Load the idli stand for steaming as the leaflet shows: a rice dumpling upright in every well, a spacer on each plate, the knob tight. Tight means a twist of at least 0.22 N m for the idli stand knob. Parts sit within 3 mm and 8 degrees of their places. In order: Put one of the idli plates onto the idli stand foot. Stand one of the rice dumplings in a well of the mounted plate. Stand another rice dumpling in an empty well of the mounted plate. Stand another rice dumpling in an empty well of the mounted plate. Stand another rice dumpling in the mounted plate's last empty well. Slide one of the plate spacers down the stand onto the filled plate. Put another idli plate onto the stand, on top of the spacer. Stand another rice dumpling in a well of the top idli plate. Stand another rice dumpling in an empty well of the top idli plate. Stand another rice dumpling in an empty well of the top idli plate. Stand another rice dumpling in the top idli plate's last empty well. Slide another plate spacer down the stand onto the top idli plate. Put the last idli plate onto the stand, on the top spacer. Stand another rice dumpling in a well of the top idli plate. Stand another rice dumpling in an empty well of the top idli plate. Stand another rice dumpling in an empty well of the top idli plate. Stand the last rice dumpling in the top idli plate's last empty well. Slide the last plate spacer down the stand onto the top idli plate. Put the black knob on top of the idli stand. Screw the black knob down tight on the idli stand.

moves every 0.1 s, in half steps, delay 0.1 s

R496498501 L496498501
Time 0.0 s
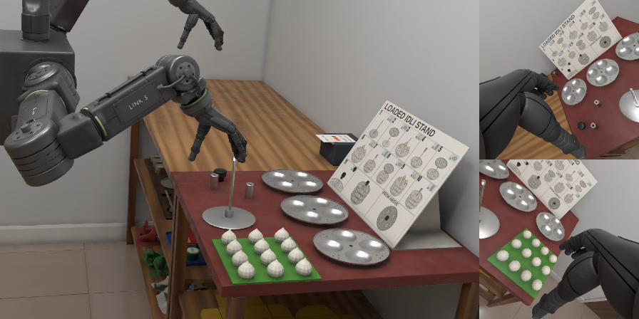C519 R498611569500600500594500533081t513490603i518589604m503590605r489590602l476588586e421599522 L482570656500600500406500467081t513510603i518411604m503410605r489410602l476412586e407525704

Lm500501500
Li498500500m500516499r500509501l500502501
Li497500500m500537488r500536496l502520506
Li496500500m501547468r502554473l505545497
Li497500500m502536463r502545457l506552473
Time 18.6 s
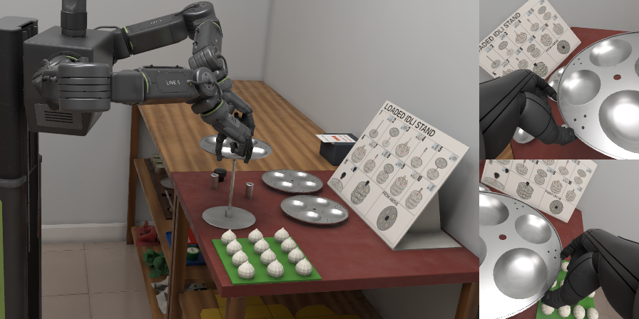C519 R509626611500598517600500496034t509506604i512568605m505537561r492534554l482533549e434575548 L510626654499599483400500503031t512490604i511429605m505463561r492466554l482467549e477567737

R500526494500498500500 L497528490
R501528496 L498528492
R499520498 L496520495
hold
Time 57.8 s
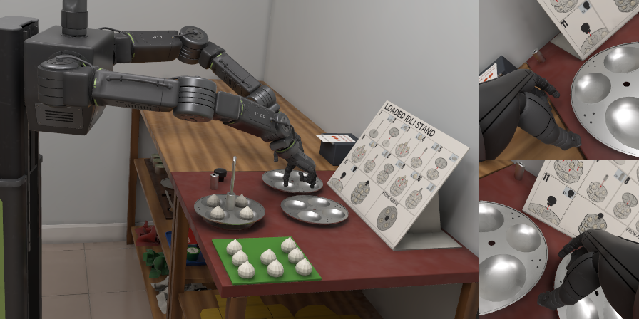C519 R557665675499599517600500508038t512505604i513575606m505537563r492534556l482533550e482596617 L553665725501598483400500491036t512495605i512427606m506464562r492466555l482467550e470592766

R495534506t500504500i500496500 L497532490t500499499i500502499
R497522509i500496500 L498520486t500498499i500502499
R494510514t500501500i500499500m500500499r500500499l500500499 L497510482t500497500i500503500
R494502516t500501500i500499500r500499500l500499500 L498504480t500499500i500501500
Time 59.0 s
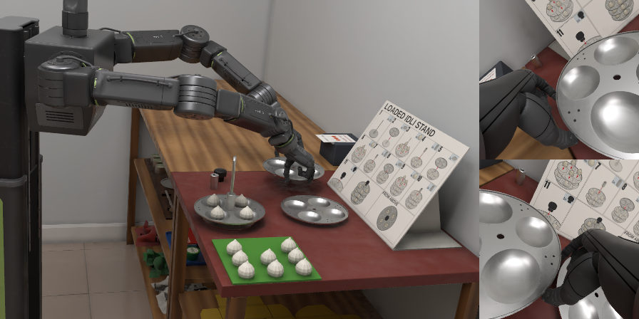C519 R556658677499598517600500507032t510509604i512570605m505537561r492534554l482533549e482591616 L553658720502599483400500492036t510495604i511428605m506464561r492466554l482467549e470587766

R459390452e482424430 L465390444500504500500e491444498
R453400439500502500500e474430420 L457398433498504501500e494448493
R443416427501502502500e468438412 L450414421
R438430416501502502500e461450403 L442430411501504502500
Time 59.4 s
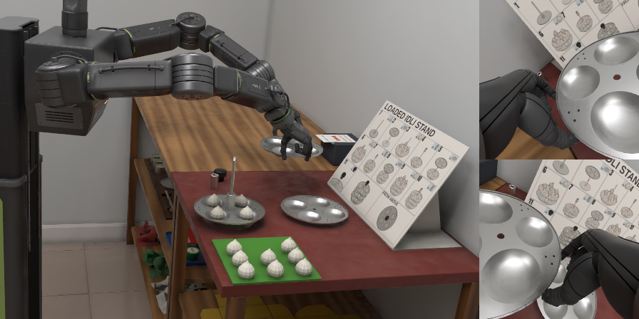C519 R550638668500599517600499505032t510509604i512571605m505537561r492534554l482533549e478575600 L547638712502598483400501493036t510495604i511428605m506464561r492466554l482467549e467576766

R431446408501502502500e454458399 L436446402501504502500
R428458404e447468397 L432458397501506502500
R427468401501502502500e441476399 L431468393
R425474401501502502500e435482400 L431476393
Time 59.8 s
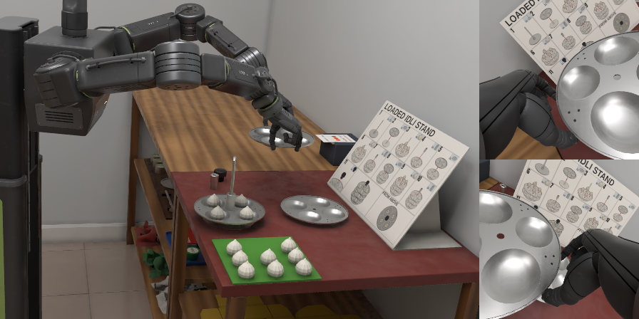C519 R539630653501598517600499504032t510509604i512571605m505537561r492534554l482533549e469569583 L538630697501599483400500495036t510495604i511428605m506464561r492466554l482467549e468570762

R424480399501502502500 L429480394500504500500
R424484399501502502500 L429484394
R424488399 L429486394500504500500
R424490399501502502500 L429488394498504501500e522480427
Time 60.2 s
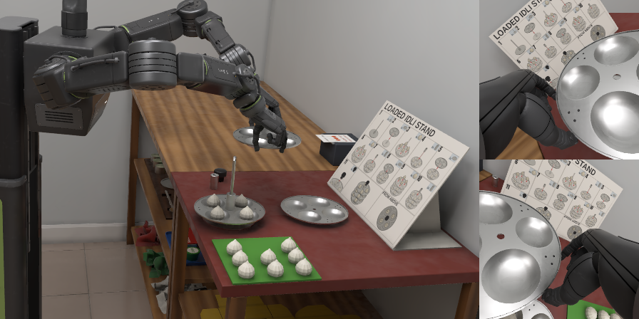C519 R528627636501598518600499502032t510509604i512571605m505537561r492534554l482533549e457568566 L527627680501599483400500497036t510495604i511428605m506464561r492466554l482467549e472566752

R425492401 L429492394498504501500e521480421
R425494401499502502500 L429494394498504501500e519482417
R429496406 L431496399500504500500e517488418
R434498417499502502500 L438496410500504500500e513490423
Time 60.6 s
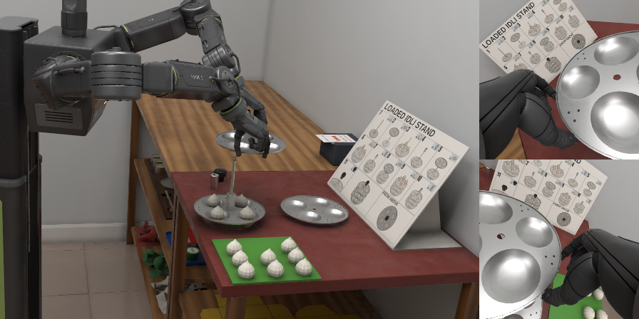C519 R518626621501598518600499501032t510509604i512571605m505537561r492534554l482533549e445571555 L517626664500599483400500498036t510495604i511428605m506464561r492466554l482467549e474563743

R453498445 L455498438
hold
hold
hold
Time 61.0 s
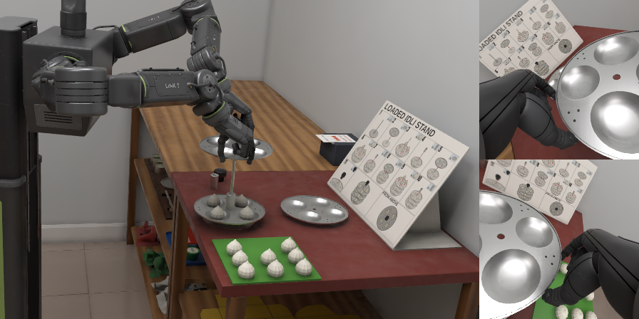C519 R509626609501598518600500499032t510509604i512571605m505537561r492534554l482533549e433577547 L509626653500599483400500499036t510495604i511428605m506464561r492466554l482467549e476562733

hold
hold
R497508503 L497508497
R497520505 L498518499
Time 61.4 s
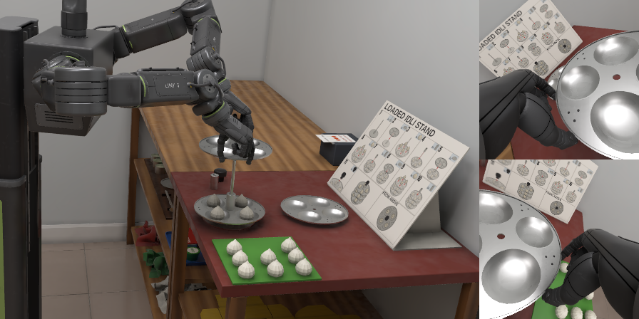C519 R509626609500598517600500499032t510509604i512571605m505537561r492534554l482533549e433577547 L509626653500599483400500499036t510495604i511428605m506464561r492466554l482467549e476562733

R498528507 L498528501
R498528507 L498528501
R498518507 L496520501
hold
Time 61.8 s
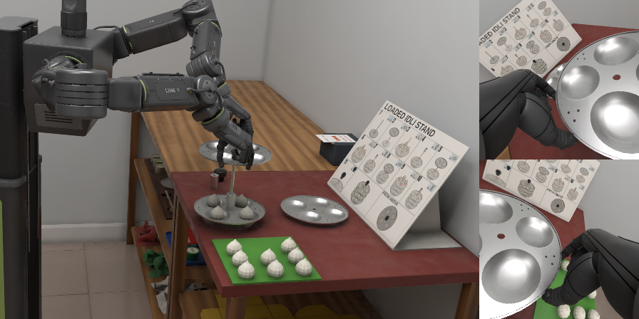C519 R509630609500598517600500499032t510509604i512571605m505537561r492534554l482533549e433578547 L510630653500599483400500499036t510495604i511428605m506464561r492466554l482467549e477564733

hold
hold
R497498505
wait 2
R498500507 L498500501
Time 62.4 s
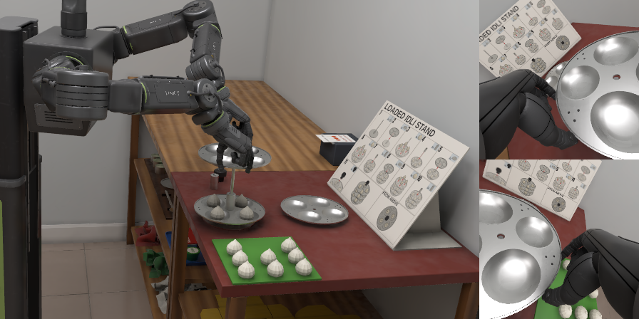C519 R509631609500598517600500499032t510509604i512571605m505537561r492534554l482533549e434579547 L509631653500599483400500499036t510495604i511428605m506464561r492466554l482467549e477565733

R498502507 L498502501
R498506507 L498506501
R499510504 L498512501
R497516505 L498516499
R497530505 L498530499
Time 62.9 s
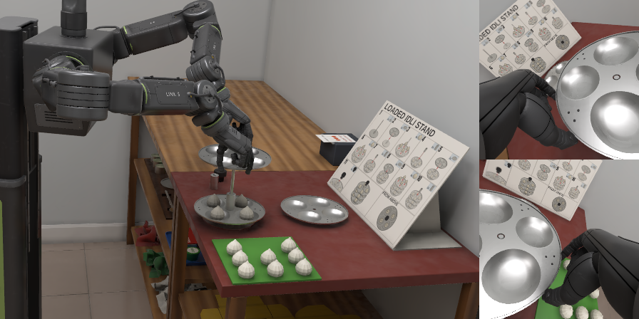C519 R510632610500598517600500499032t510509604i512571605m505537561r492534554l482533549e434579547 L509632653500599483400500499036t510494604i511428605m506464561r492466554l482467549e478566733

R497552505 L498552499e511526488
R497574505e515534500 L496576501e514540485
R497592505 L498592501e518552482
R497596505 L498596499e518558482
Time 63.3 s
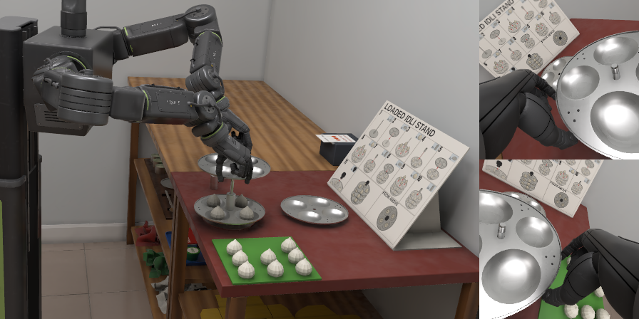C519 R510641610500598517600500499032t509509604i512571605m505537561r492534554l482533549e436583548 L510641653500599483400500499036t510494604i511428605m506464561r492466554l482467549e480571731

R495588506 L496588499e515556481
R495566506 L496568499e511544486
R495538506 L496540499
hold
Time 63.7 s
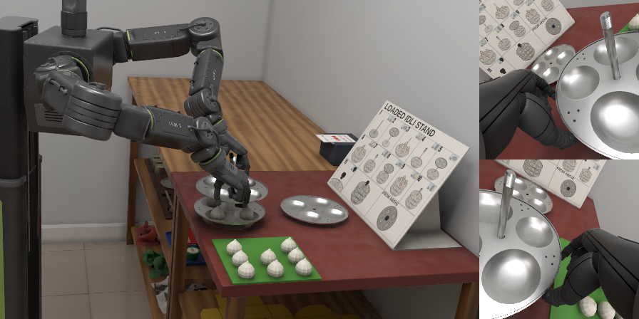C519 R510655609500598517600500499032t509509604i512571605m505537561r492534554l482533549e439587548 L510655653500599483400500499036t510495604i511428605m506464561r492466554l482467549e482579728

hold
hold
hold
R498500499i501498500 L498498507i502503500
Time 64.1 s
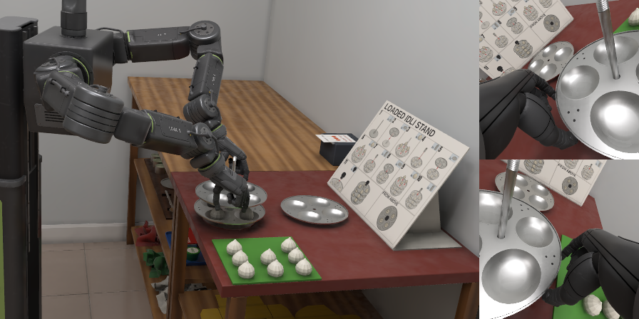C519 R509656609500598517600500499032t510509604i512571605m505537561r492534554l482533549e439588548 L509656653500599483400500499036t510495604i511428605m506464561r492466554l482467549e482579728

R499498490t503500501i501499500 L498498515i502502500e500512523
R499494482t503498501i501501500m500500501r500500501 L497492524i501500500m500500501r500500501l500500501e499516534
R498486478500496500500t502496500i501503500l500500501e478506490 L498486528t501500500i501498500e498512536
R500476477500484500500e474508489 L495474526496506501500
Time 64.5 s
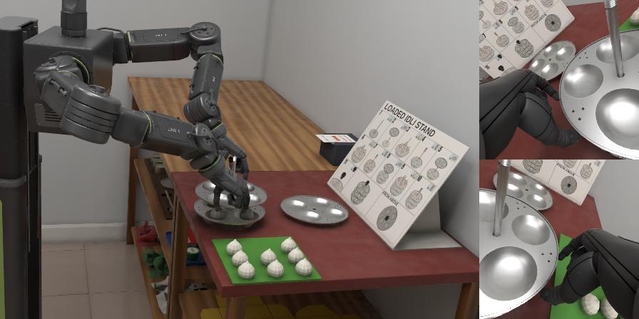C519 R510656607500598518600500500033t512508605i512571605m505537561r492534555l482533549e437588548 L509656655500599483400500500034t512493604i512429605m506464561r492466555l482467549e482581731

R502468479500470500500i500502500m500500501 L494464521492512502500
R509468474502460499500 L488460522488518503500
R512476469502456499500 L483464528488520503500
R515486466502454499500 L477472536487522504500
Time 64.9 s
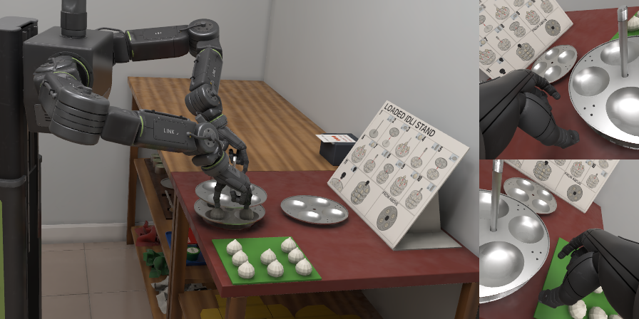C519 R511651603496598518598500519037t513505604i513573605m505537562r492534555l482533550e432588546 L508650659497598478400499508036t512494604i513428605m506464562r492466555l482467550e479579741

R516494462502454499500 L473480541487524504500
R516500462502454499500 L472488546485524505500
R516504462502454499500 L471494550485524505500
R514506463500454500500 L473504552485524505500e464506577
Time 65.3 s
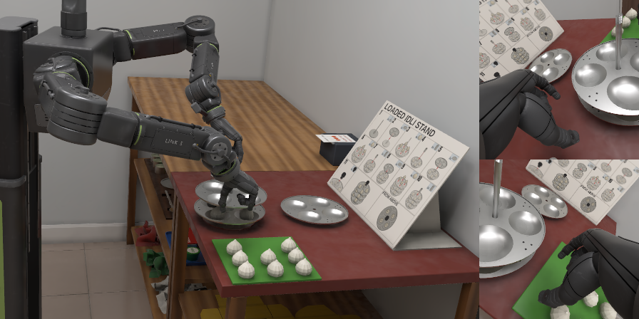C519 R513651596491598517590500544037t513505604i513573605m505537562r492534555l482533550e432589546 L503647666492595471402498521036t512494604i513428605m506464562r492466555l482467550e475579755

R510510462500454500500 L475512551487524504500
R506512463502454499500 L481522549487524504500
R502516464502452499500 L484530546487524504500
R497520468502452499500 L488534545485524505500
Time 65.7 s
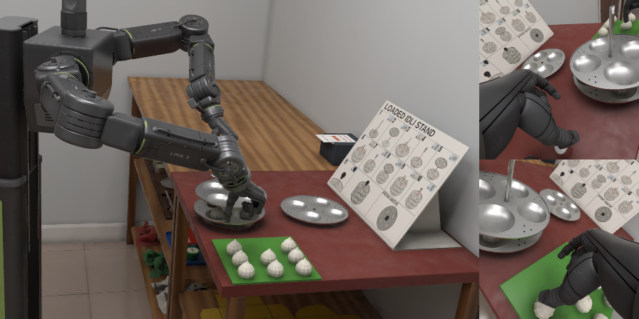C519 R515653589486598515575500566037t513505604i513573605m505537562r492534555l482533550e436591547 L500650673485593465406498535036t512494604i513428605m506464562r492466555l482467550e469582766

R493522469502454499500 L490538543487524504500
R489526470502454499500 L492540538487522504500
R487526470502458499500 L493538531488520503500
R490520480500468500500 L496526522490514503500
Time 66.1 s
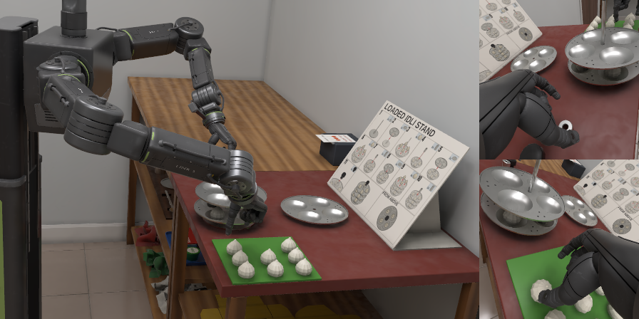C519 R514658584483598512555499583037t513505604i513573605m505537562r492534555l482533550e440594549 L499657679478589461412499547036t512494604i513428605m506464562r492466555l482467550e465584771

hold
hold
hold
L496500501
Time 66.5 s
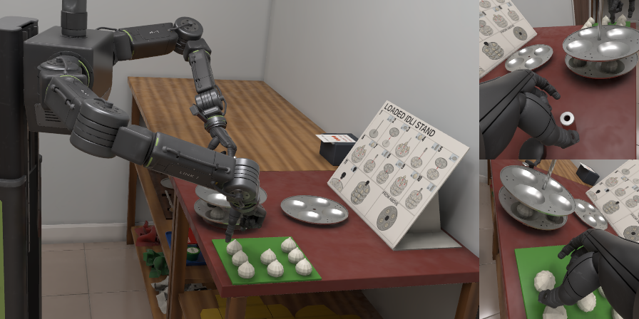C519 R513659582482598511549499587037t513505604i513573605m505537562r492534555l482533550e441595550 L499658681476588459413500550036t512494604i513428605m506464562r492466555l482467550e465584772

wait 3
R499498504 L499500502
Re505494503
hold
hold
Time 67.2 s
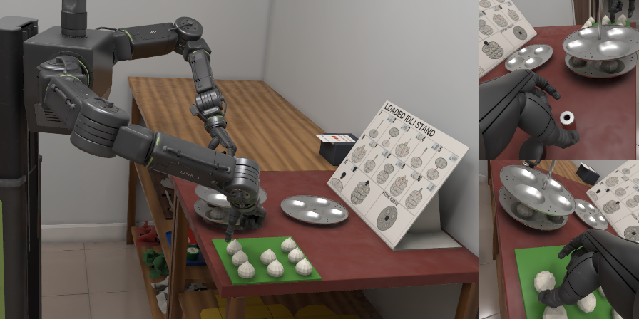C519 R513659583482598511549499587037t513505604i513573605m505537562r492534555l482533550e442594550 L499659681476588459413500550036t512494604i513428605m506464562r492466555l482467550e465584772

hold
hold
R498518499t500504500i500497500 Lt500496500i500504500
R497536497t500506500i500495500 Lt500497500
R497550497t500506500 Lt500493500i500507500m500500499r500500499l500500499
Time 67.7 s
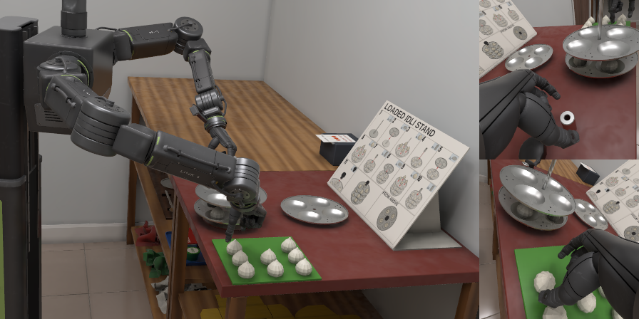C519 R513661583482598511549499587035t513507604i513572605m505537562r492534555l482533550e442595550 L499659681476588459413500550033t512492604i513429605m506464562r492466555l482467550e465584772

R498548499498500501500t500505500i500495500 Lt500496500i500503500m500500501r500501500l500501500
R498534501t500504500i500495500 Lt500496500i500504500m499500500
Rt500503500i500495500 Lt500499500i500500501m500500501r500500501
Rt500504500i500495500
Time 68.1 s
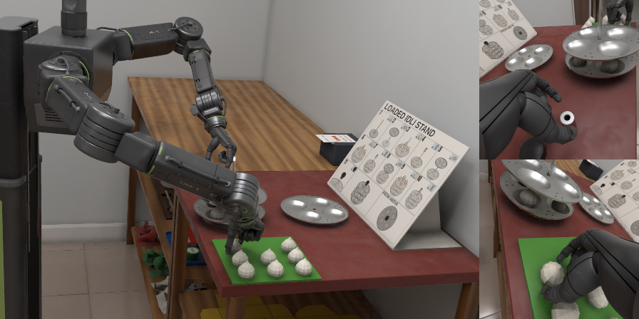C519 R513668582481598510549500587025t513513604i513565605m505537562r492534555l482533550e444598551 L499659681476588459413500550026t512487604i513435605m505464562r492467555l482468550e465584772

Rt500504500i500495500 Lt500501500i500499500
R498498501t500504500i500495500
Rt500504500i500497500
Rt500503500i500496499m500500499
R498496501t500505499i501494498m500500497r500500498l500500498
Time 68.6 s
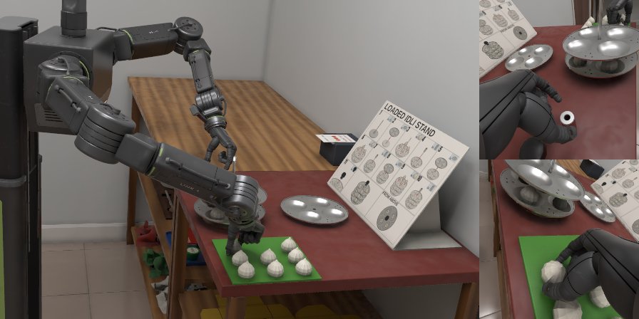C519 R513668582482598510549500587020t513516605i513561606m505537562r492534555l482533550e444598551 L499659681476588459413500550027t512488604i513434605m506464562r492466556l482468550e465584772

R498486501i501494499
R499472504t500507499i501493499m500500497r500500497
R509452522m500500497l500500498
R521436544500498500500i500494499r500500498e522472510
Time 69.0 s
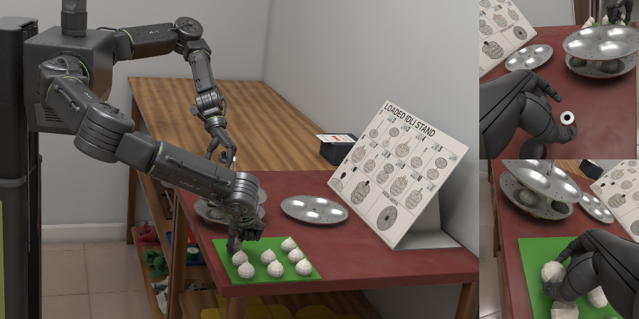C519 R514665583482598510549500587019t513517604i513559605m506537558r492534552l482533548e443597551 L499659681476588459413500550027t512488604i513434605m506464562r492466556l482468550e465584772

R535426569500490500500m500500498r500500498l500500498
R544426585500482500500
R546432599500474500500
R540438607500470500500m500500499r499501499l500501499
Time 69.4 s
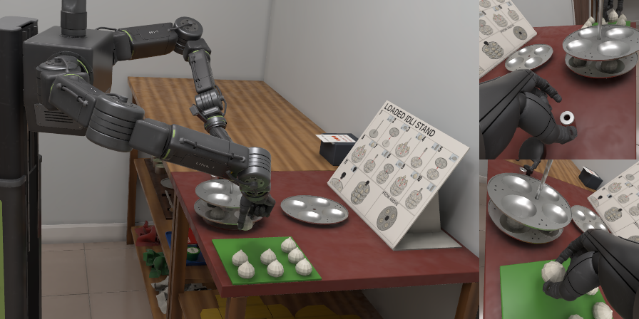C519 R519655593481598509543500590018t513517604i512559605m506537557r492534551l482533546e448593554 L499659681476588459413500550027t512488604i513434605m506464562r492466556l482468550e465584772

R528452617500468500500e570484561
R515464623502468499500e566486562
R498482628502468499500e557490558
R483496628500468500500e550494556
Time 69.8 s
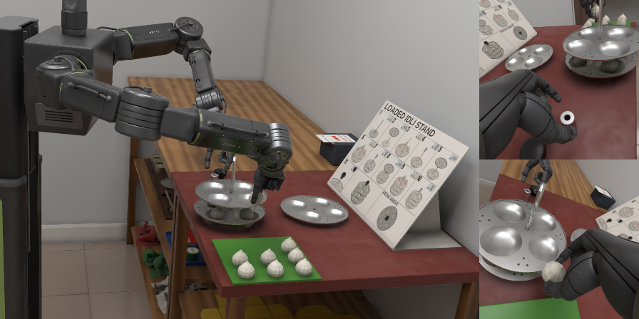C519 R524647612480598505526500596017t513518604i512559605m506537556r491535550l482534545e459590563 L499659681476588459413500550027t512488604i513434605m506464562r492466556l482468550e465584772

R471510627500466500500e545504553 L496498501
R465518623500468500500e544504556
R466526610502472499500
R469532593502480499500
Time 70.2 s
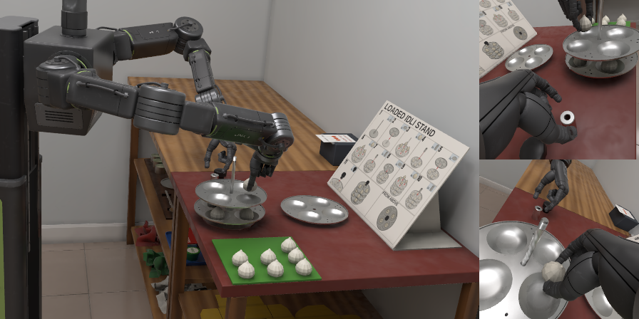C519 R519650635479598501506501600017t513518604i512559605m506537556r491535550l482534545e468590574 L498659681476588459413500550027t512488604i513434605m506464562r492466556l482468550e464584772

R478524561502488499500
hold
hold
hold
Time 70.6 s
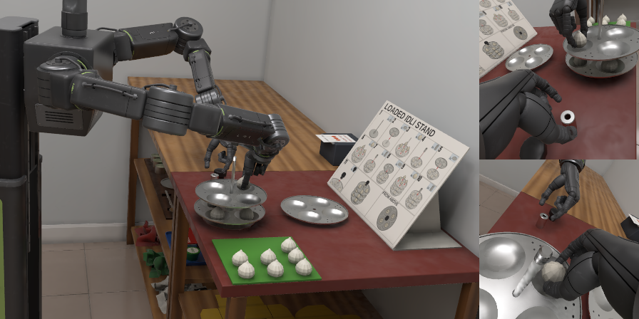C519 R517653642479598500501500600017t513518604i512559605m506537556r491535550l482534545e471591577 L498658681476588459413500550027t512488604i513434605m506464562r492466556l482468550e464584772

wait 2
R498504501
R498510501t500501500i500499500
R498506501t500499500i500501500
R498498499t500498500i500502500
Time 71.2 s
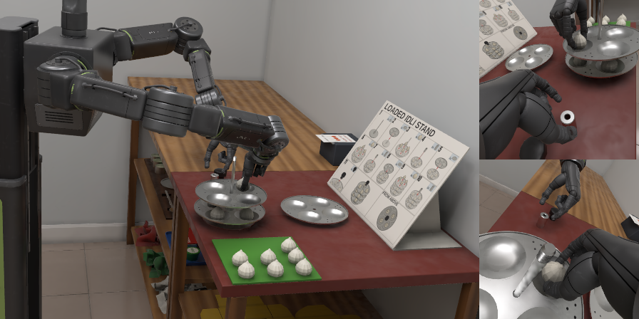C519 R517654642479598500501500600018t513517604i512559605m506537556r491535550l482534545e471592577 L498659681476588459413500550027t512488604i513434605m506464562r492466556l482468550e464584772

R498484499t500498500i500502500
R498474499t500497500i500502500
R498462501t500493500i500508500m500500503r500500502l500500501
R499456496t500489500i500512500m500500504r500500503l500500502
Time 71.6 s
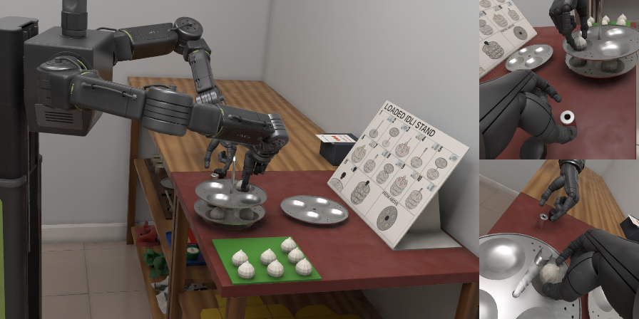C519 R517652642479598500501500600022t513515604i512562605m506537556r491535550l482534545e470591577 L498658681476588459413500550027t512488604i513434605m506464562r492466556l482468550e464584772

R514456477497514497500t500491500m500500505l500500502
R533464455496528495500t500495500r500500502e486476481
R548474436496540493500m500500502r500500502l500500501e483478476
R553484426495544491500m500500501l500500501e480482475
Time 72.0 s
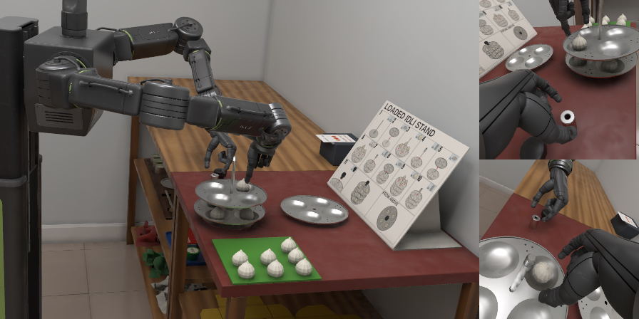C519 R522645637481598501513501599037t512505604i512573605m506537561r491534553l481534547e468587574 L498658681476588459413500550027t512488604i513434605m506464562r492466556l482468550e464584772

R554490422495544491500m500500501
R554494422495544491500r500500501l501500501
R552500420493544492500
R549508419493546492500
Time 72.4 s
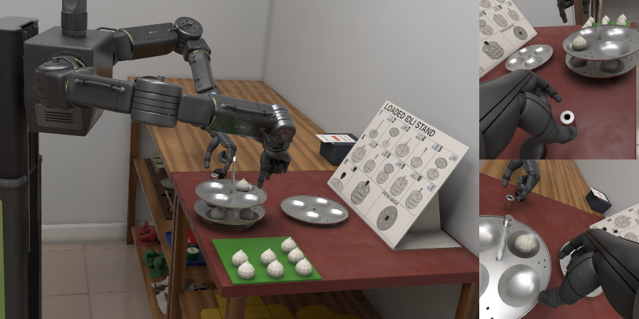C519 R531644624486599503538503593037t512505604i512573605m506537562r491534555l482534549e465586569 L498659681476588459413500550027t512488604i513434605m506464562r492466556l482468550e464584772

R543514419493546492500r500499501l500499501
R538522418495546489500e486500481
R532530418495546489500
R528536417495546489500
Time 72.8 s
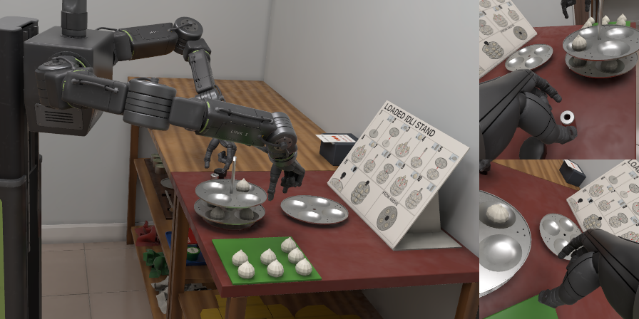C519 R539647610492600503561503579037t513505604i512573605m506537562r491534556l482533550e461586566 L498658681476588459413500550027t512488604i513434605m506464562r492466556l482468550e464584772

R522542419495544491500 L498500501
R519546422493544492500
R516548427493542492500
R514548433493540492500
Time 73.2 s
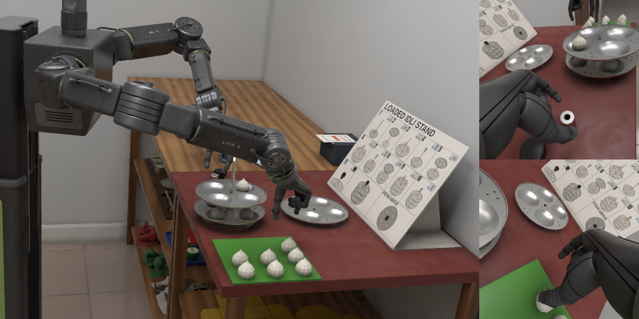C519 R543655597497600501579502561037t513505604i512573605m506537562r491534556l482533550e458588562 L499659681476588459413500550027t512488604i513434605m506464562r492466556l482468550e464584772

R509534453496528493500
hold
R500504492
Re508496506
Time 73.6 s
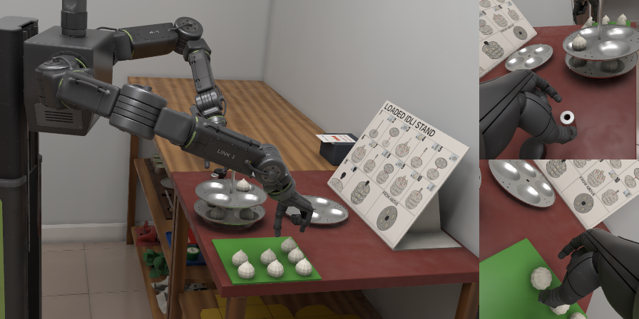C519 R544659591500600500586500551037t513505604i512573605m506537562r491534556l482533550e458589561 L499659681476588459413500550027t512488604i513434605m506464562r492466556l482468550e464584772

hold
hold
hold
hold
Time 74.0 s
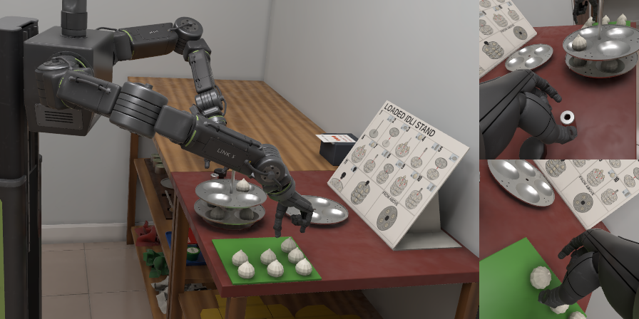C519 R544659590500600500586500551037t513505604i512573605m506537562r491534556l482533550e458588562 L498659681476588459413500550027t512488604i513434605m506464562r492466556l482468550e464584772

R497516503t500505500i500494500
R497536503
R497550503
R499550502t500504500i500495500
R499534502t500504500i500495500
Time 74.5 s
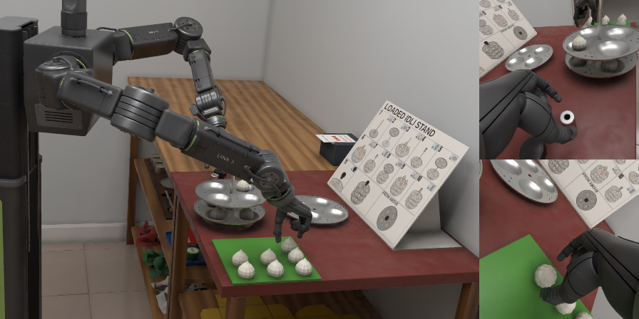C519 R544665591500600500586500551029t513510605i512567605m506537562r491534556l482533550e459592563 L498659681476588459413500550027t512488604i513434605m506464562r492466556l482468550e464584772

Rt500504500i500495500
Rt500504500i500495500
R496500501t500504500i500495500
Rt500504500i500495500
